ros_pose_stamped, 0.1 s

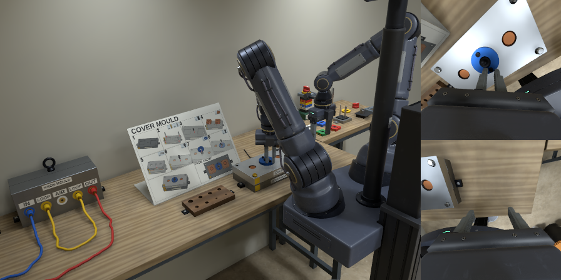R 319 -158 134, 0 0 -100, 1 -100 0, 77. L 352 88 86, 0 0 -100, -68 -73 0, 14. Base. Camera -566 901 732, 78 -47 -41, -54 -84 -7
right_pose: {position: {x: 0.3192, y: -0.1576, z: 0.1338}, orientation: {x: -1.000, y: -0.006, z: 0.001, w: 0.000}}
right_gripper: {position: 0.0769}
left_pose: {position: {x: 0.3519, y: 0.0875, z: 0.0860}, orientation: {x: -0.931, y: 0.365, z: 0.002, w: 0.001}}
left_gripper: {position: 0.0145}
base: {forward: 0.0000, left: 0.0000, turn_left: 0.000}

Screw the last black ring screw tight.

right_pose: {position: {x: 0.3191, y: -0.1576, z: 0.1338}, orientation: {x: -1.000, y: -0.006, z: 0.001, w: 0.000}}
left_pose: {position: {x: 0.3518, y: 0.0846, z: 0.0864}, orientation: {x: -0.991, y: 0.132, z: 0.000, w: 0.002}}
left_gripper: {position: 0.0225}
base: {forward: 0.0000, left: 0.0002, turn_left: 0.000}
